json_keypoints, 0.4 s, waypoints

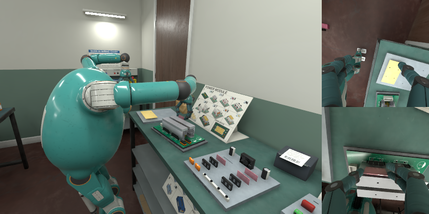R 530 -37 105, -19 -2 -98, 31 -95 -4, 51, tips 0 -35 146, 12 32 147, -12 35 147. L 267 403 219, -1 0 -100, 99 15 -1, 105, tips 0 62 145, 12 -61 147, -12 -61 147. Base. Camera -19 -864 482, 41 86 -31, 91 -42 2
{"right": {"points": [552.9, -35.2, 222.6, 518.7, -3.5, 106.4, 540.5, -71.4, 103.3], "thumb": [0.0, -35.0, 146.1], "index": [11.5, 32.3, 146.6], "middle": [-11.5, 34.7, 147.0]}, "left": {"points": [268.3, 402.6, 339.4, 328.9, 412.3, 218.8, 205.1, 393.1, 220.1], "thumb": [0.0, 61.7, 145.4], "index": [11.5, -60.6, 146.6], "middle": [-11.5, -60.6, 146.7]}, "base": [0.0, 0.0, 0.000]}

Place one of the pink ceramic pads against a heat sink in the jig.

{"right": {"points": [552.4, -35.5, 212.9, 518.9, -4.8, 96.7, 540.0, -70.3, 93.7], "thumb": [0.0, -33.6, 146.0], "index": [11.5, 32.0, 146.9], "middle": [-11.5, 31.4, 146.8]}, "left": {"points": [268.0, 402.8, 339.5, 328.9, 412.5, 218.9, 204.7, 393.3, 220.2], "thumb": [0.0, 61.2, 145.0], "index": [11.5, -61.0, 146.5], "middle": [-11.5, -61.0, 146.7]}}
